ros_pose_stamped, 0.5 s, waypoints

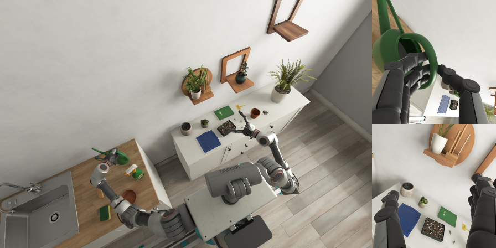R 458 -373 487, 94 28 -19, 34 -84 43, 126, tips 0 -75 145, 23 74 147, 0 74 147, -23 74 147. L 715 493 370, 72 -33 -60, 31 -62 72, 6, tips 0 14 144, 23 -17 147, 0 -9 146, -23 -14 147. Base. Camera 12 172 1543, 49 -18 -85, -45 -89 -6
right_pose: {position: {x: 0.4576, y: -0.3726, z: 0.4870}, orientation: {x: 0.718, y: 0.282, z: 0.634, w: 0.051}}
right_gripper: {position: 0.1261}
right_thumb: {thumb_x: 0.0000, thumb_y: -0.0753, thumb_z: 0.1451}
right_index: {index_x: 0.0230, index_y: 0.0736, index_z: 0.1467}
right_middle: {middle_x: 0.0000, middle_y: 0.0736, middle_z: 0.1467}
right_ring: {ring_x: -0.0230, ring_y: 0.0736, ring_z: 0.1467}
left_pose: {position: {x: 0.7153, y: 0.4929, z: 0.3695}, orientation: {x: 0.843, y: 0.302, z: 0.318, w: 0.311}}
left_gripper: {position: 0.0055}
left_thumb: {thumb_x: 0.0000, thumb_y: 0.0137, thumb_z: 0.1442}
left_index: {index_x: 0.0230, index_y: -0.0174, index_z: 0.1468}
left_middle: {middle_x: 0.0000, middle_y: -0.0095, middle_z: 0.1462}
left_ring: {ring_x: -0.0230, ring_y: -0.0137, ring_z: 0.1468}
base: {forward: 0.0000, left: 0.0000, turn_left: 0.000}

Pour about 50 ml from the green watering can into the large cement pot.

right_pose: {position: {x: 0.4573, y: -0.3728, z: 0.4872}, orientation: {x: 0.718, y: 0.282, z: 0.634, w: 0.051}}
left_pose: {position: {x: 0.7043, y: 0.3660, z: 0.3718}, orientation: {x: 0.859, y: 0.267, z: 0.283, w: 0.333}}
left_gripper: {position: 0.0000}
left_thumb: {thumb_x: 0.0000, thumb_y: -0.0068, thumb_z: 0.1342}
left_index: {index_x: 0.0230, index_y: -0.0038, index_z: 0.1417}
left_middle: {middle_x: 0.0000, middle_y: 0.0006, middle_z: 0.1421}
left_ring: {ring_x: -0.0230, ring_y: -0.0021, ring_z: 0.1424}
base: {forward: 0.0000, left: 0.0002, turn_left: 0.000}
